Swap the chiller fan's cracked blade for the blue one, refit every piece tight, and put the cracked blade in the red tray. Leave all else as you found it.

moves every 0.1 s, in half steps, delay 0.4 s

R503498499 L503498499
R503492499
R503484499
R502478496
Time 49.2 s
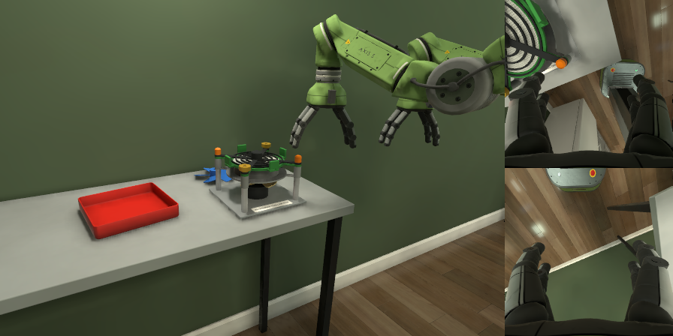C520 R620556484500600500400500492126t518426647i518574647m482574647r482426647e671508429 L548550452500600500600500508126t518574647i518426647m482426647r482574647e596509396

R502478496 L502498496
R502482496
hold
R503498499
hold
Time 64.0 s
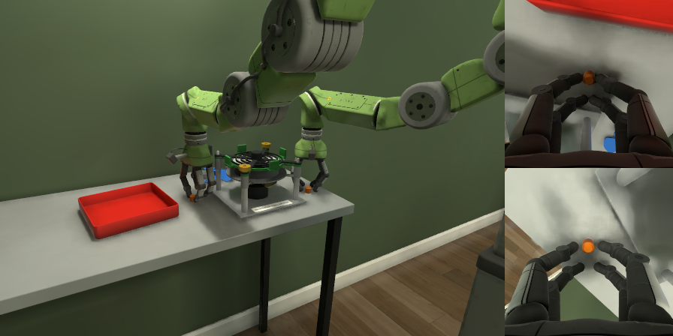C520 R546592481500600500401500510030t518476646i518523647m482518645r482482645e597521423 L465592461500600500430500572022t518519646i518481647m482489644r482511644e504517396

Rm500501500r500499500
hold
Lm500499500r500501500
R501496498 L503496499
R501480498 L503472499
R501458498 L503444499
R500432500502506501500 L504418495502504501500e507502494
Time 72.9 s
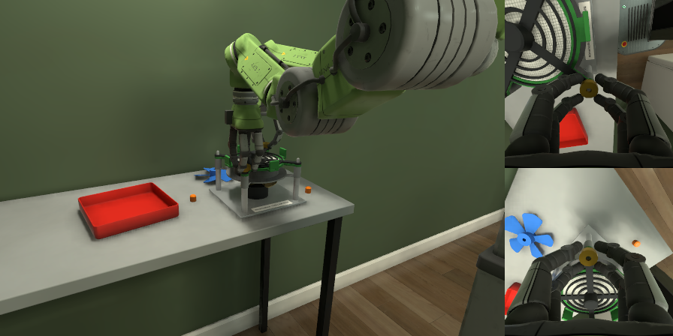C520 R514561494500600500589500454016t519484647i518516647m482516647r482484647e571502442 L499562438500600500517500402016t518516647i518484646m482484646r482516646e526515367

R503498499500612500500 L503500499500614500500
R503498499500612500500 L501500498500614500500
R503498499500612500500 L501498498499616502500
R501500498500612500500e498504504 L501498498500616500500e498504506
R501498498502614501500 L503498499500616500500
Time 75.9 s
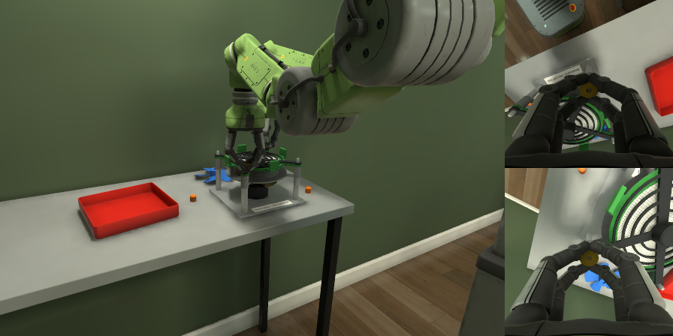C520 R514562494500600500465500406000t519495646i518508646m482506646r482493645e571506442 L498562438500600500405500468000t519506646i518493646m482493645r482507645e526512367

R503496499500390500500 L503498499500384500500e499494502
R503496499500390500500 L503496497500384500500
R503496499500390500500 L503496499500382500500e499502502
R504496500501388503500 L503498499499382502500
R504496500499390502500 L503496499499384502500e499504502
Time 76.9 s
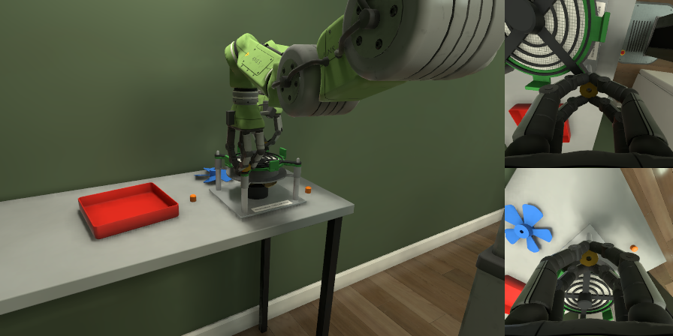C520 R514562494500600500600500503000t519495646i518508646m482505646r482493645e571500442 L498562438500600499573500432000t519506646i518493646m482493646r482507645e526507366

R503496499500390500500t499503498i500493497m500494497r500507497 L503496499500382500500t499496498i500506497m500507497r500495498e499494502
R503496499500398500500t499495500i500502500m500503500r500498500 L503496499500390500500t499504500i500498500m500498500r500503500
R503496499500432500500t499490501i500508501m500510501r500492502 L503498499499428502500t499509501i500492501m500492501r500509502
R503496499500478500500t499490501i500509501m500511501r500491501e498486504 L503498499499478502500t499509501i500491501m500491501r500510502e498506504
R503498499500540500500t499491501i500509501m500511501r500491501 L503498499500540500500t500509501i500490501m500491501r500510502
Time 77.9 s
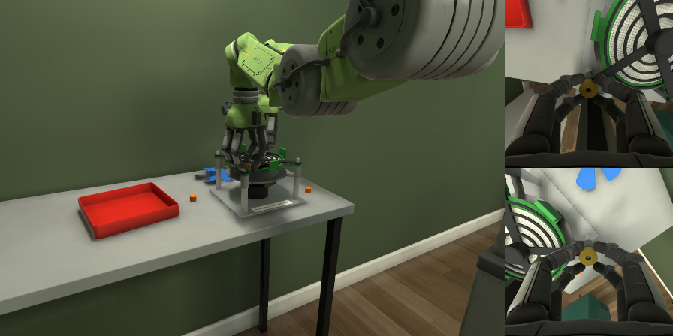C520 R514561494500600500535500594017t518483647i518516647m482516647r482484647e571496442 L499561438500600500587500550017t518517647i518484647m482484647r482516647e526508366

R503498499500612500500e499506502 L503498497500614500500e498524506
R503498499500612500500 L501500498500612500500
R501498498500612500500 L501500498500612500500
R501496498500610500500 L501498498500612500500
R501500498500612500500 L501498498500612500500
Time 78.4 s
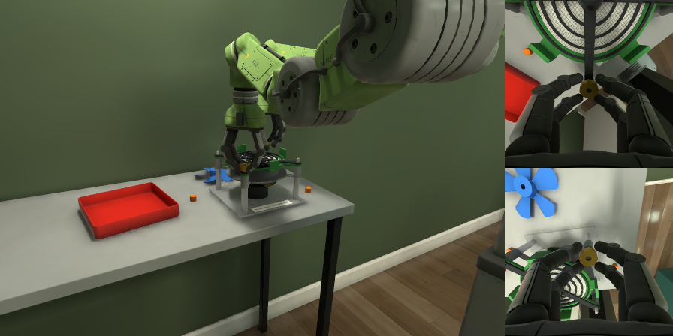C520 R514561494500600500597500523017t518484647i518516647m482516647r482484647e572500442 L499561438500600500589500454017t518516647i518484647m482484647r482517647e526512367

R503498499500612500500 L503498499498612499500
R501498498500612500500 L503500499498612499500
R503498499500612500500 L503500499500614500500
R501498498500610500500 L501500498500612500500
R503498499500612500500 L501498498500614500500
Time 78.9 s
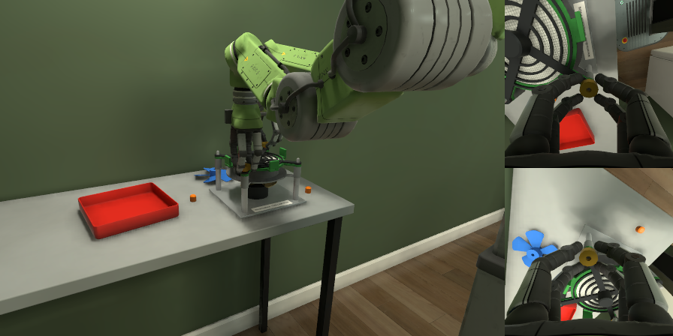C520 R514561494500600500572500431016t518484647i518516647m482516647r482484647e571503442 L498561438500600500510500400017t518516647i518484647m482484647r482517647e526517367

R501498498500612500500 L501498498500612500500
R503500499500612500500e497504503 L501498498500612500500e498504504
R502500496500612500500 L503498499500612500500
R503498499500610500500 L501500498499612502500e500496500
R503498499500610500500 L501500498500612500500
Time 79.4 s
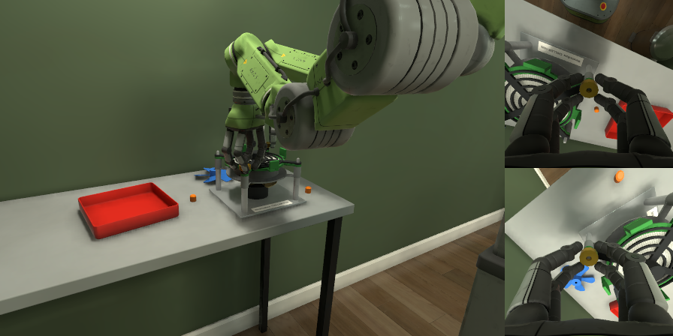C520 R514561494500600500482500402016t518484647i518516647m482516647r482484647e571507442 L499561438500600500421500438017t518516647i518484647m482484647r482517647e525520368

R503498499500612500500 L503498499500614500500e500494500
R502500496500612500500 L503498499500614500500
R501498498500612500500t500503500i500497500m500497500r500503500 L503498499500612500500t500497500i500503500m500503500r500496500
R501498498500612500500t500506500i500495500m500495500r500505500 L501498498500612500500t500494500i500505500m500505500r500494500e498502504
R503498499500604500500i500495500 L501498498500606500500i500505500m500505500
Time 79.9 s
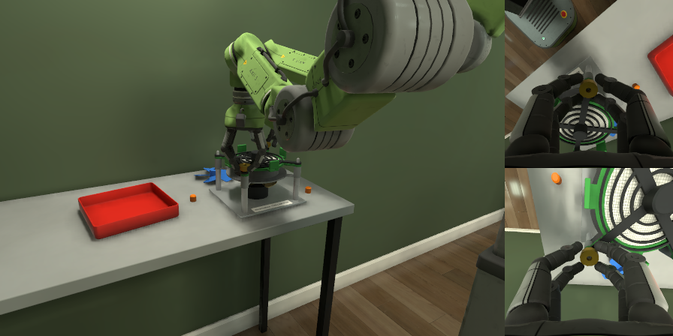C520 R514561494500600500408500461016t518484647i518516647m482516647r482484647e571509442 L499561438500600500405500533017t518516647i518484647m482484647r482517647e525520368

R503498499500568500500t500506500i500495500m500495500r500505500 L501500498500570500500t500494500i500505500m500506500r500494500
Rt500505500i500499500m500495500r500505500 Lt500500499i500505500m500506500r500494500
Rt500501500m500495500r500505500 Lt500502500i500505500m500501500r500499500
R503498499502500501500t500504498i500496498m500497498r500503498 Lt500497499i500505498m500505498r500494498
Rt500507497i500489496m500492496r500508496 L503500499500500500500t500491498i500508496m500509496r500490495
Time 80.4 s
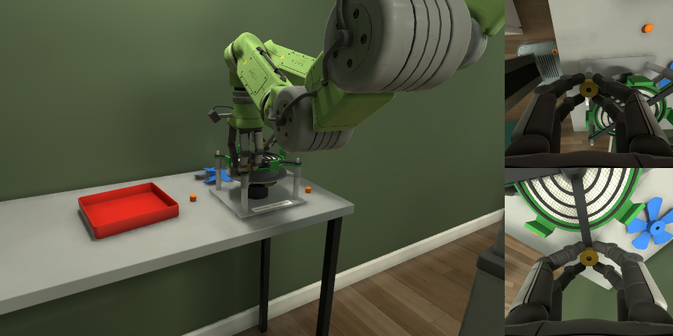C520 R514561494501600500415501552007t518489647i518512647m482512647r482488647e571510443 L498561438500600500472500596007t518511647i518488647m482488647r482512647e525521369

Rt500508496i500488495m500490495r500509495 Lt500488495i500513493m500514493r500484492
Lt500492497i500511495m500512495r500487494
Lt500494497i500508496m500509496r500490496
Ri500491496m500492497
L504496500
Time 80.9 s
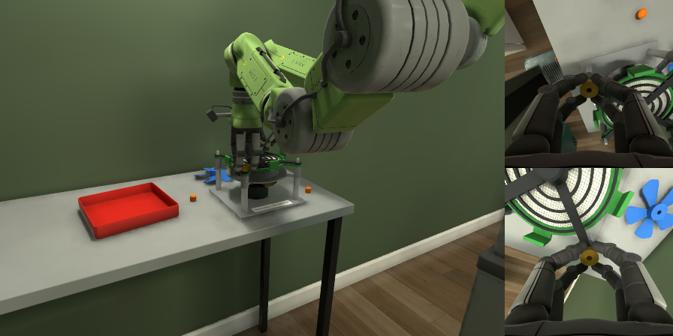C520 R514561494500600500417500556004t519491647i518510647m482511646r482491646e571511442 L498561438500600500477500597002t519509647i518490647m482490647r482510647e525521369

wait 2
R503496499499456502500 L503496499502456501500t499494497i500510496m500511495r500488495
R503496499500412500500 L503496499502412501500t499493497i500512495m500512495r500487494
R503496499500390500500 L503496499500388500500t499493497m500513494r500487494
R503496499500388500500t499507497i500489495m500491496r500510496 L503496499500388500500
R503496499500388500500t499508497i500487495m500490496r500511496 L503496499500388500500
R503496499500388500500t499509496i500486494m500489495r500512495 L504496500500388500500
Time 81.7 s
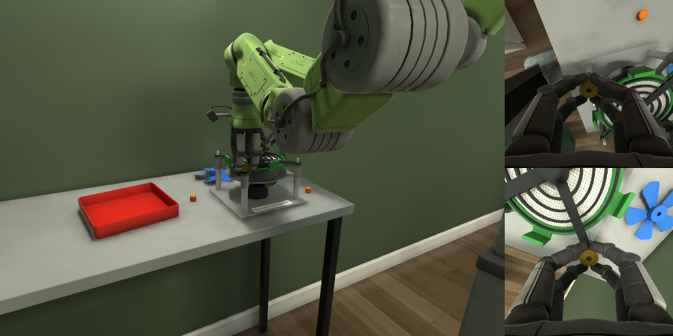C520 R514561494500600500408500539003t519491646i518510646m482509646r482491646e571510442 L499561438500600500459500591000t519506645i518492646m482492646r482508646e525520368

R503496499500388500500 L503496499500388500500
R503496499500388500500 L503496499500388500500
R503496499500388500500t499506497 L503496499500386500500
R503496499500388500500 L503496499499386502500
R503496497500388500500 L503496499501388503500
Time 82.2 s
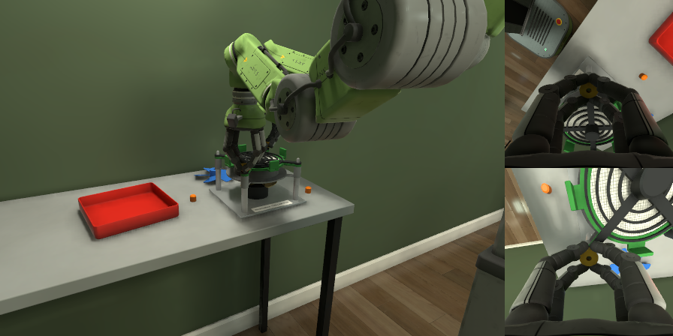C520 R514561494500600500416500445000t519494646i518508646m482507645r482493645e571508442 L499561438500600500401500515000t519506645i518493645m482493645r482507646e526514367

R503496499502388501500 L504496500502388501500
R503496499502388501500e500496500 L503494499502388501500e500486500
R503496499500388500500 L503494499500388500500
R503496499500388500500 L503496499500388500500e498492504
R503496499500388500500 L503496499500388500500
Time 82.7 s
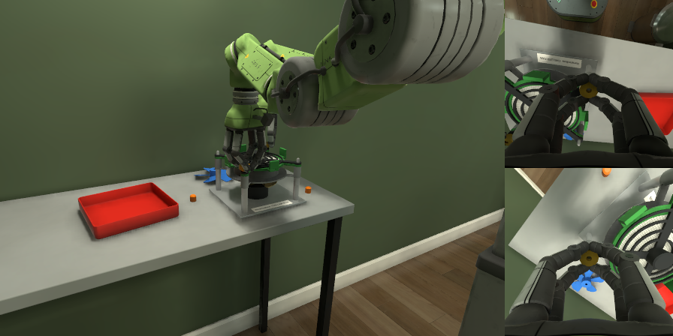C520 R514561494500600500500500400000t519494646i518507646m482507645r482493645e571505442 L498561438499600500434499425000t519506645i518493645m482493645r482507646e526509366

R503496499500388500500 L503496499502388501500e499504502
R503496499500388500500 L505496498502386501500
R503496499500388500500e499478502 L504496500502386501500e499506502
R503496499500388500500 L503496499500388500500
R503496499500388500500 L503494499500388500500e498504506
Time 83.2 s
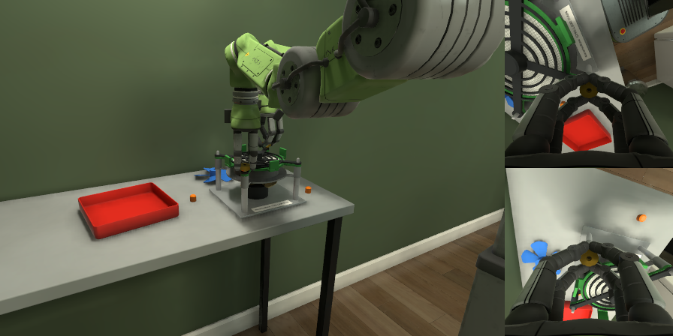C520 R514561494500600500584500445000t519494646i518507646m482507645r482493645e571503442 L498561438500600499526499404000t519506645i518493645m482493645r482507646e526507366

R503496499499388502500 L504496500500388500500
R503496499499388502500 L503496499500388500500e498502504
R503496499500388500500t499504498i501492497m501494497r501507497 L503496499500388500500
R503496499502388501500t500502499i500497499m500498499r500503499 L503496499500386500500t499498498i500505497m500505497r500494496e499500502
R503496499500394500500t500499500i500501500m500501500r500499500 L503496499499394502500t499505500i500497500m500497500r500503499
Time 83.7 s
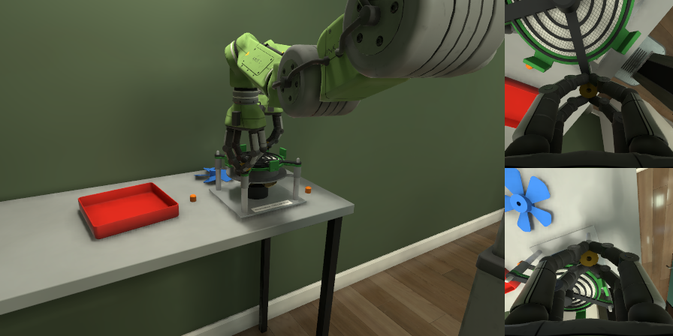C520 R514561494501600500592499540000t519494646i518507645m482507645r482493645e571499442 L499561438500600500595500470000t519506645i518493646m482493645r482506646e526508366

R503496499500432500500t500499500i500501500m500501500r500499500 L503496499499432502500t499510501i500492501m500492501r500509501
R503496499500480500500t500498500i500502500m500502500r500498500 L503496499502480501500t500510501i500491501m500491501r500510501
R503498499500538500500t500497500i500502500m500503500r500498500e499496502 L503496497500538500500t500509502i500491502m500492502r500510502
R503498499500580500500t499493500i500506500m500507500r500495500 L502498496500582500500t500503501i500494501m500494501r500505501
R503498499500602500500t499492500i500508500m500508500r500493500 L503500499500604500500i500498500m500498500r500501500
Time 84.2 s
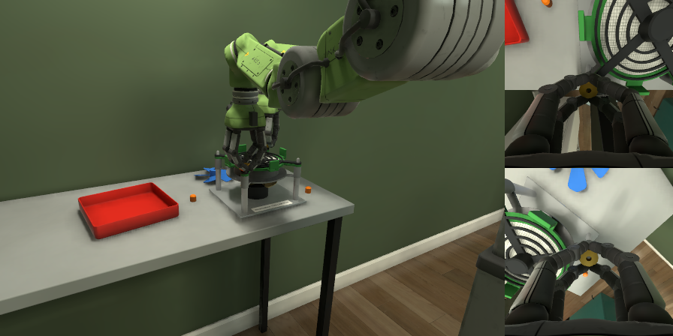C520 R514561494500600500521500598000t519493646i518509646m482507645r482492646e571495442 L499561438500600499580500560000t519508645i518492645m482491645r482508645e526506366

R503498497500608500500t499493500i500509500m500508501r500492500 L501500498500608500500t500499500i500501500m500501500r500499500
R502498496500608500500t500497501i500504501m500503501r500493501 L501500498500608500500t500499500
R501500498500608500500t500500501i500500501r500497501 L501498498500610500500
R501500498500606500500r500500501 L503498499500610500500
R501498498500606500500r500502500 L501500498500608500500
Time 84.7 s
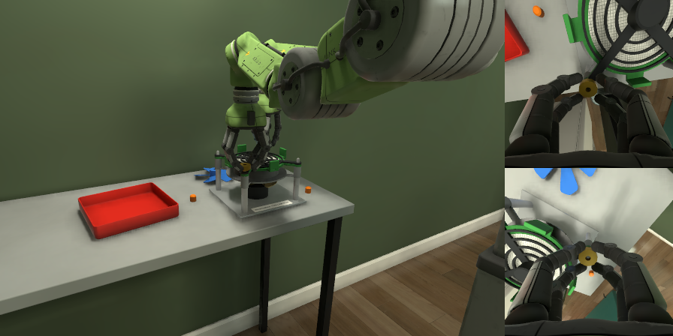C520 R514561494500600500566500575013t519485646i518515646m482514645r482487646e571497442 L499561438500600500599500512019t518517647i518483647m482482647r482517647e526509366

R503498499502606501500e497504503 L503500499500608500500e496524509
R503498499502608501500 L501498498500608500500
R503500497500608500500 L501498498500608500500
R501496498500608500500 L501498498500610500500
R501498498500606500500 L501500498499610502500
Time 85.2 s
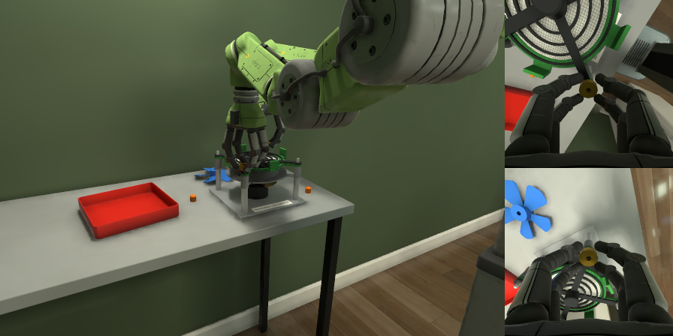C520 R514561494500600500599500490016t519484647i518516647m482516646r482483647e571500442 L499561438500600500567500425016t518516647i518484647m482484647r482516647e526513367

R501498498500606500500 L503498499499610502500
R503500499500608500500 L503498499500608500500
R503498497500608500500 L503500499498608499500
R503498497500606500500 L501500498500608500500
R501498498500606500500 L501498498500608500500
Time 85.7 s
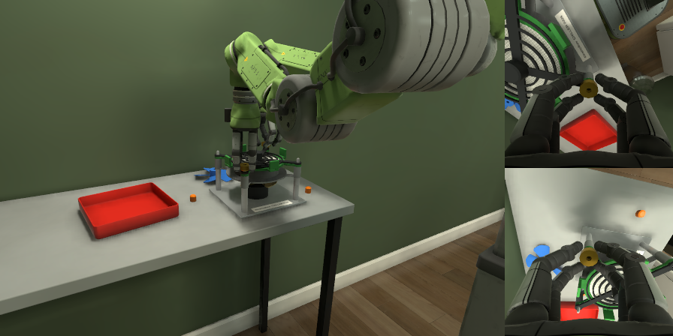C520 R514561494500600500550500413016t519484647i518516647m482516646r482484647e571504442 L499561438500600500477500403016t518516647i518484647m482484647r482516647e526518368

R500498500500606500500 L501498498500608500500e499498502
R501498498499608502500 L503498499499608502500
R503498499500608500500 L503500499499608502500e500496500
R503500497500606500500 L503500499500610500500
R501498498500606500500 L501498498500610500500e499498502
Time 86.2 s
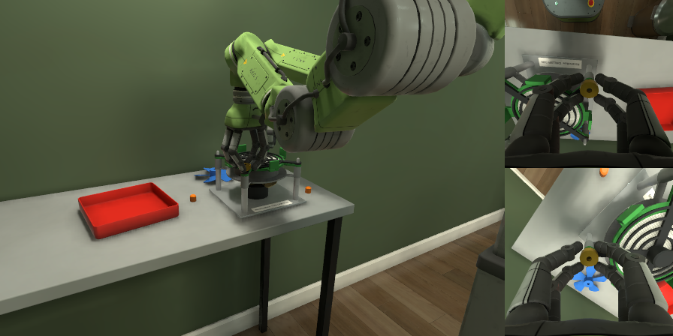C520 R514561494500600500459500409016t519484647i518516647m482516646r482484647e571507442 L499561438500600500407500464016t518516647i518484647m482484647r482516647e525520368

R501500498500606500500t500503500i500497500m500498500r500503500 L501498498500608500500t500497500i500503500m500503500r500497500
R503498499502606501500t500505500i500494500m500496500r500505500 L501498498500608500500t500494500i500506500m500506500r500495500e499498502
R503498499502600501500t500506500m500496500 L503498499500602500500r500495500
R503498499500566500500t500506500i500494500m500496500r500505500 L503498499500566500500t500494500i500506500m500506500r500494500
Rt500501500i500499500m500495500r500505500 L503498499500526500500t500501500i500506500m500501500r500494500
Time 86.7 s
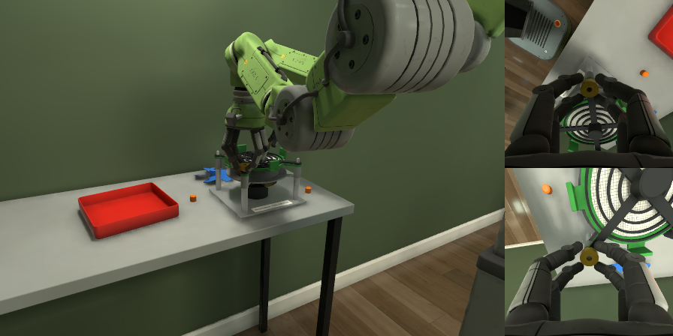C520 R514561494500600500402500481016t519484647i518516647m482516646r482484647e571509443 L499561438500600500417500556016t518516647i518484647m482484647r482516647e525520368

R503498499m500495500r500505500 Li500501500r500494500
Rm500495500r500505500 Lt500496498i500505498m500505498r500496498
R503498499500492500500m500494500r500506500 L503500499500492500500t500491497i500508496m500510496r500493496
R503498499500456500500t500502499i500497499m500497499r500503499 L503500499500456500500t500490496i500511495m500512495r500492495
R503498499500416500500t500506497i500491496m500493496r500508496 L503498499500416500500t499492497
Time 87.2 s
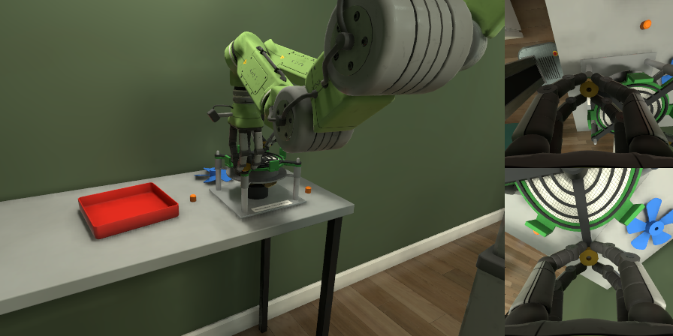C520 R514561494500600500407500537004t519490647i518510647m482511647r482490647e571510443 L499561438500600500462500592005t519511647i518490648m482489647r482510647e525520369

R503498497500394500500t500510496i500486494m500488494r500513493 L503496499500392500500t499494497i500511495m500509496r500491496
R503498497500390500500t499510496i500485494m500487494r500514493 L503496499502386501500t499493498i500511495m500510496r500490496
R503496499500390500500i500486494m500487494 L503496499501388503500t499493497i500512494m500511495r500489495
R503496499500388500500 L503496499500388500500
R503496499500388500500 L503496499500388500500t500492497m500512495r500489495
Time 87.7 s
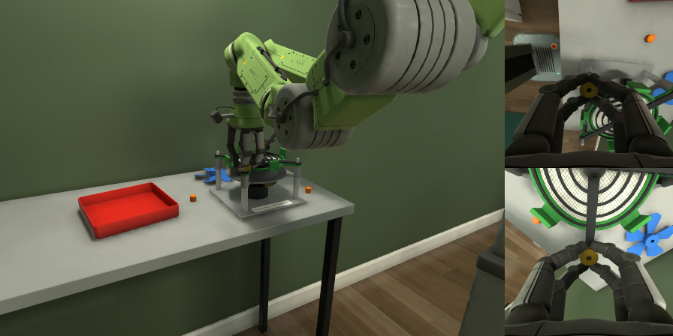C520 R514561494500600500400500499002t519491646i518509646m482507646r482493647e571509442 L499561438500600500429500571000t519507646i518493646m482493646r482507646e525518368

R503496499500388500500 L503496499500386500500
R503496499500390500500 L503496499500386500500
R503496499500388500500 L503496499500386500500
R503496499500388500500 L503496497500388500500e500488500
R503496499500390500500 L503496497502388501500
